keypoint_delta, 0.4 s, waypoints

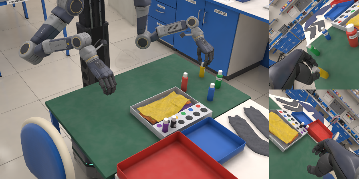R -118 780 1119, 8 99 -7, 73 -10 -67, 43, tips 15 18 124, 21 76 126, 4 75 126, -13 76 122, -27 78 109. L 391 870 1498, 6 99 -9, -56 11 82, 14, tips 15 -30 124, 21 -59 126, 4 -58 125, -13 -52 121, -28 -54 110. Base. Camera 958, 0 57 82, 100 0 0

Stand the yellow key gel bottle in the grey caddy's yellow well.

R500500499497501503503500497t500500500i500500500m500499500r500500500l500500500 L500491500507499489492502511t500492498i499506498m500502499r500500500l500500500 B499500500
